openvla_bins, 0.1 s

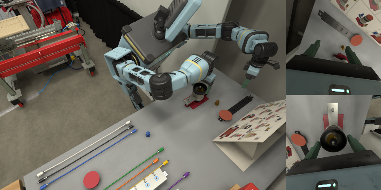R 343 -46 1017, 4 64 76, -71 -52 47, 88. L 582 -78 957, 4 64 77, -58 64 -50, 82. Base. Camera 884, -4 -64 -77

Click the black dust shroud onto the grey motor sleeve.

128 128 128 128 128 128 214 128 128 128 128 128 128 191 128 128 128
